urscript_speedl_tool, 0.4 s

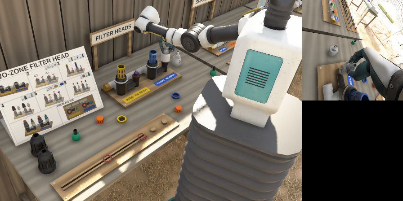R 135 830 1404, 0 100 0, 100 0 8, 21, tips 17 27 124, 24 63 125, 6 64 125, -10 43 56, -22 42 51. Base. Camera 987, 4 65 76, 100 -6 0

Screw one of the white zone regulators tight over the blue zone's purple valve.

speedl(in_tool([0.002, 0.002, -0.002, 0.00, 0.01, -1.53]), a=5)
rq_move(162)
set_thumb([-0.005, -0.037, 0.006])
set_index([0.003, 0.031, 0.004])
set_middle([0.000, 0.031, 0.005])
set_ring([0.000, -0.004, 0.008])
set_little([0.000, 0.000, 0.000])
set_base([0.000, 0.000, 0.000])
